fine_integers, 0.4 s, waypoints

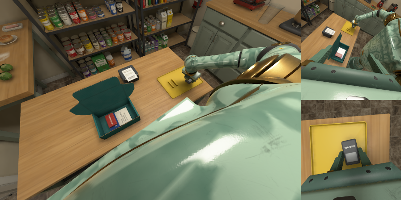R 306 -566 54, 3 -42 -91, -100 -8 0, 44. L 344 199 523, -2 -81 -59, -99 -8 13, 110. Base. Camera 85 -39 623, 39 -29 -88, -59 -80 0
30595,-56560,5421,20667,-19031,4531,4398,34427,19945,52254,17500,-15116,7487,11000,0,0,0

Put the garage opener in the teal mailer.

32021,-49030,9293,23153,-16371,4965,3314,34429,19991,52240,17501,-15114,7487,11000,-1,2,1
